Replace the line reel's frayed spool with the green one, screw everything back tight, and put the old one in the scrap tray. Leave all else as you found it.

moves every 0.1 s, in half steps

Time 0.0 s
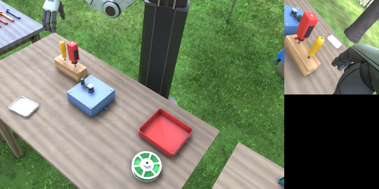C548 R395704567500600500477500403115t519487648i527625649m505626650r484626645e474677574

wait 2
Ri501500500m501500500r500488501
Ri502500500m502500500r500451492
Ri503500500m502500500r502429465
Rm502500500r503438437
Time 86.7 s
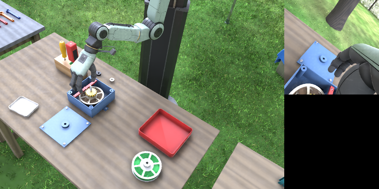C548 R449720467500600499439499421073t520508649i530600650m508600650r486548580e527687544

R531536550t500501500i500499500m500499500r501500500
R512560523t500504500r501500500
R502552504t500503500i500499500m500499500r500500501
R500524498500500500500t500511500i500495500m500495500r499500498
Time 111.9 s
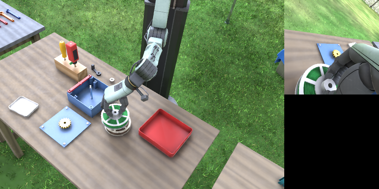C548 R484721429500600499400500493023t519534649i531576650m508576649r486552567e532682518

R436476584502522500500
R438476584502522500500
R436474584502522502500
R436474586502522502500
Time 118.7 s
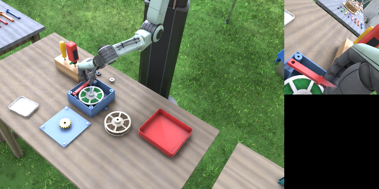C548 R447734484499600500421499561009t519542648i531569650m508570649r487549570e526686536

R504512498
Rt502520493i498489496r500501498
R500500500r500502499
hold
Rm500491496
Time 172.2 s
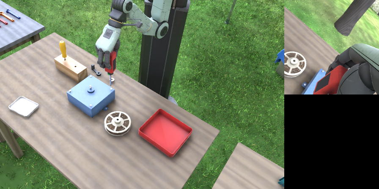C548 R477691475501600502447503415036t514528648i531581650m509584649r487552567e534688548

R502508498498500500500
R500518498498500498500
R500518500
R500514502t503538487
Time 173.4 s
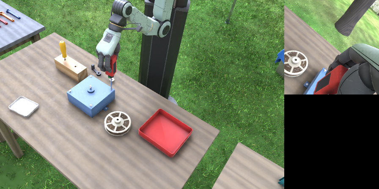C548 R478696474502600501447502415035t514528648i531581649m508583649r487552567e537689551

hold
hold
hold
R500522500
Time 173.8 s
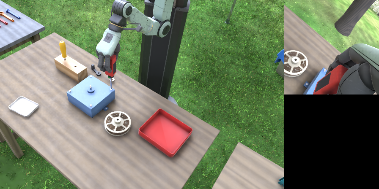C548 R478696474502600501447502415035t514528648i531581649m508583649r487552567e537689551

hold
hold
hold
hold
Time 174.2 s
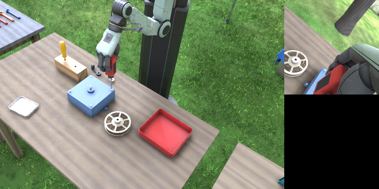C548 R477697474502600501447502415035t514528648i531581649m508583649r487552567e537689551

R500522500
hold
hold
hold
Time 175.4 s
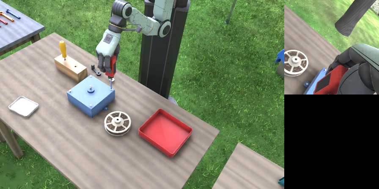C548 R478697474502600501448502415035t513528648i531580649m509584649r486553567e537689552

R500522500
Rt512545484i497481494r500499500
Rt512544484i497482494m498479492
Rt512542485m498479493
hold
R500524502
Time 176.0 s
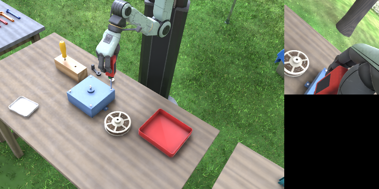C548 R478697474502600501448502414035t511527647i531579649m509584649r486553567e537689551

Rt512541486i497483494m498480493
hold
hold
R500508502
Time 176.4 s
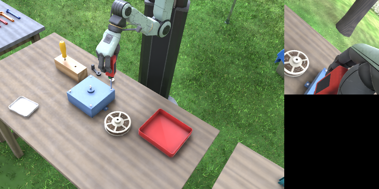C548 R478697474502600501448502414035t511527648i531579649m509583649r486553567e537689551

R500496502502502500500t512543485
R498494500500490500500
R500492500500476502500
R502488502500468502500t510542486
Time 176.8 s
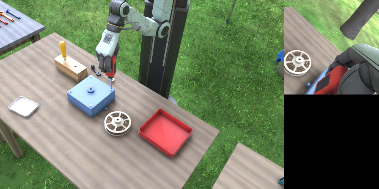C548 R478697474502600502457503410035t514528648i531580649m509584649r486552568e536689550

R502484502500470500500
R500478500500482500500
R496472494t506540486i498480494
R480476473500506500500
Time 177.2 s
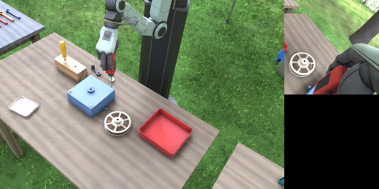C548 R477692474502600502471502404036t515528648i531581649m509584649r486552568e531688547

R459484449500512500500
R448492434500516500500
R445494430500520500500t505539487i497481494m499481493
R447496430498522500500
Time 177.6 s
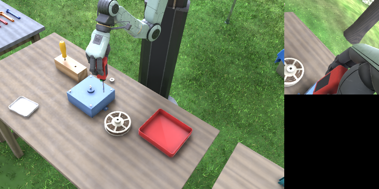C548 R467690461502600502460503409036t515528648i531581650m509584649r486552568e522686536

R449496432498520502500
R452500437498518502500t505538487
R458504443498514502500i497482494
R474504466498508502500t505538487
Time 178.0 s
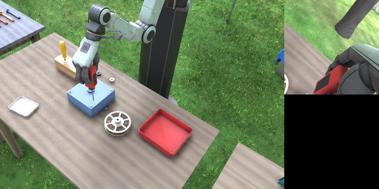C548 R457691447503600501448503415036t514528648i531580650m509584649r486552568e514682526

R491500489t504538487
hold
hold
hold
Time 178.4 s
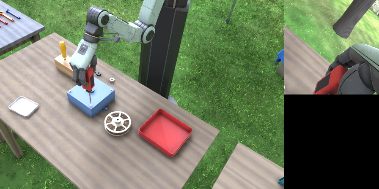C548 R456691445502600500447502415035t513528648i530580650m509584649r486552567e514681526

R500500500
R500502500
hold
hold
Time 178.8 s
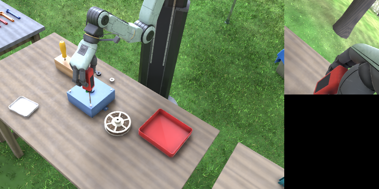C548 R456692445502600500447501415035t513528648i530580650m509584649r486552567e514682526

hold
hold
hold
R500508500t504539487
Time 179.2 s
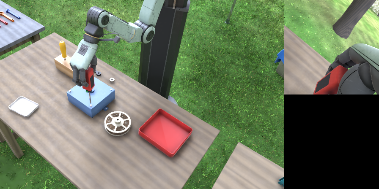C548 R456692445502600500447501415035t513528648i530580650m509584649r486552567e514682526

R498516502
R500516502
R500510500
R500512500
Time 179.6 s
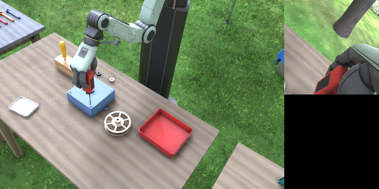C548 R456695445502600500447501415035t512528648i530580649m509584649r486552567e515682527

R500514500t504538487
R500516502
R500522500t504539486i498482494
Rt504541486i498481494m498480493
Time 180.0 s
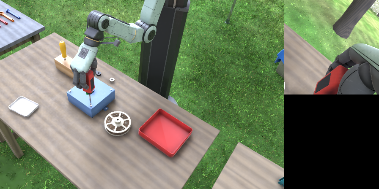C548 R456696445502600500447501415035t512528648i530580649m509583649r486552567e516682528

R500522500502500498500t511544484i498480494m498479492
Rt512546482i497479493m498478491
R500522500
hold
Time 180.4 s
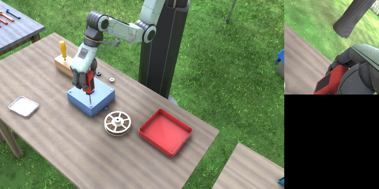C548 R455696445502600500447501415035t514528648i531580649m508583649r486552567e515682527

R502522500
Rt510547482
R502522500
hold
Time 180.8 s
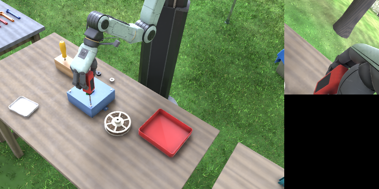C548 R455696445502600500447501415035t514528648i530580649m508583649r486552567e516682527

R500522502t510545483m499478492
hold
R502522500
R502522500t510544484i498480493m499479492
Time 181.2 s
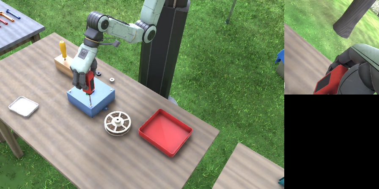C548 R455697445502600500447501415035t514528648i530580649m508583649r486552567e516682528

hold
R502522500
R502522500
hold
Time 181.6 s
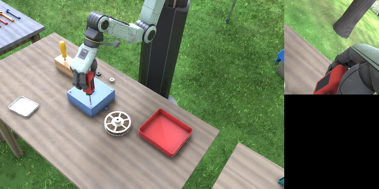C548 R455697445502600500447501415035t514528648i531580649m509583649r486552567e516682528

R502522502
hold
R502522500
hold
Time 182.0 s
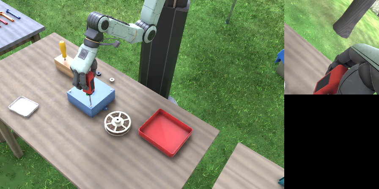C548 R455697445502600500447501415035t514528648i531580649m509583649r486552567e516682528

R502522500
hold
hold
R500522502
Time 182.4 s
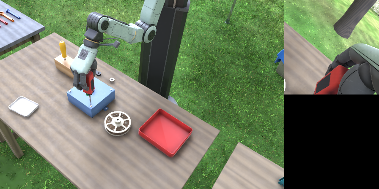C548 R456697445502600500448502415035t511528647i532579649m510584649r486552567e516682528

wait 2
Rt513543485i497482494
hold
R500524502
Rt513542485
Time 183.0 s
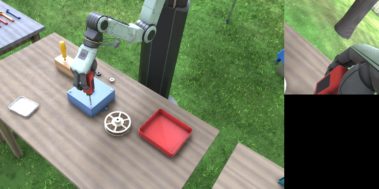C548 R456697445503600500449502414034t510528647i532578649m510584649r486553567e516682528

Rm497479493
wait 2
R500508502
R498496502502502500500
R498494502500490502500
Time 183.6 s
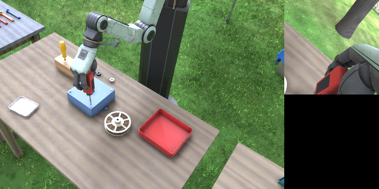C548 R456697445503600501450502413035t511528647i532579649m509584649r486552568e515682528

R500492502500476502500
R500488502500470502500
R500484502500470500500t509541486m498480493
R500478502500482500500
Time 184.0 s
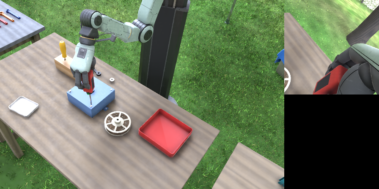C548 R456695446502600501470502405035t514527648i532580649m508583649r486552568e512681527

R496472504500496500500t506540486i497482494m499482493
R475474520500506500500
R451484541500512500500
R434492552500516500500
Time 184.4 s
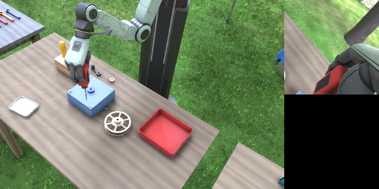C548 R448691451502600501465501406035t514527648i531580649m509583649r486552568e508680527

R430494553500520500500t505540486
R430496553500522500500
R432498553500520500500
R436502550500518500500
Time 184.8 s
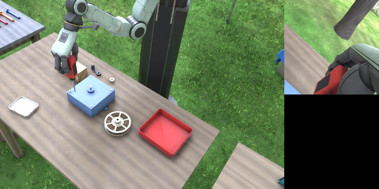C548 R433690463503600500451501413035t513527648i531580649m509583649r486552567e503679530

R445506544500514500500
R468506528500508502500t505539487
R491500507500502502500
R502498498
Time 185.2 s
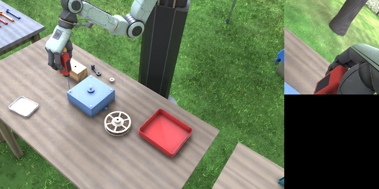C548 R427692467503600499447501415035t512527648i531580649m509583649r486552567e501679532

hold
Rt504539487i498483495
hold
R500496502
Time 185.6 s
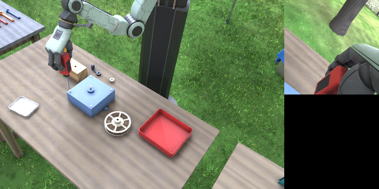C548 R427692467503600499447501415035t511527648i531579649m509584649r486552567e501679532

hold
R502496500t504538488m499482494
Ri497484495
Rt504537488m499483494
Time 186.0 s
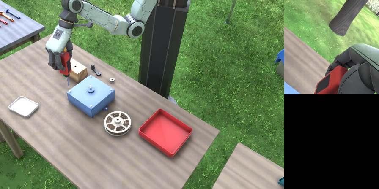C548 R427691467503600499447501415035t510527648i531579649m509584650r486552567e501679532

Ri498486495
R500502500t505536489
R500512500500500496500
R500516500
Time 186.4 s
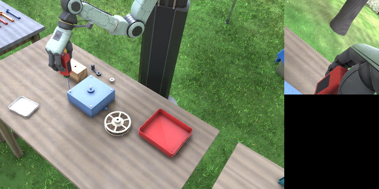C548 R427693467504600500447502415035t510527648i531579649m509584649r486552567e501679532

R498514500t505537488
R500512500
R502512500
R502514500t505539487i498485495m498482493
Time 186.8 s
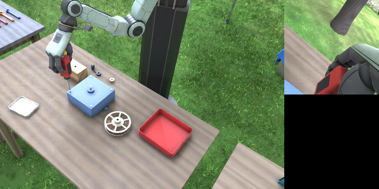C548 R426696467504600499447502415035t510527647i531579649m509583649r486552567e502679533

R500518502
R500520502
R500522500t506541486i497484495m499481494
Rt506543485i497483494m499480493
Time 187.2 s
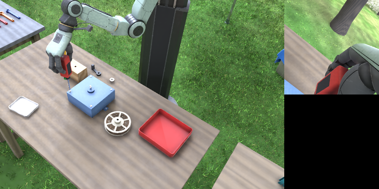C548 R426696467504600499447501415035t510527647i531578649m509583649r486552567e502679533

Rt513544484i497482494m498479492
hold
R502522500
hold
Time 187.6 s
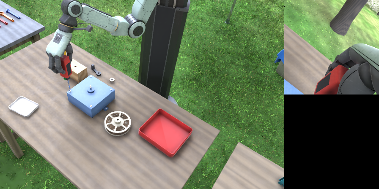C548 R426696467504600499447501415035t513528648i531580649m508583649r486552567e502679533

hold
R502522500t511545483i497480493m499478492
hold
hold
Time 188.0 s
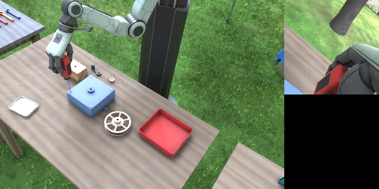C548 R426696467503600499447501415035t513528648i531580649m509583649r486552567e502679533

R502522500
hold
hold
hold
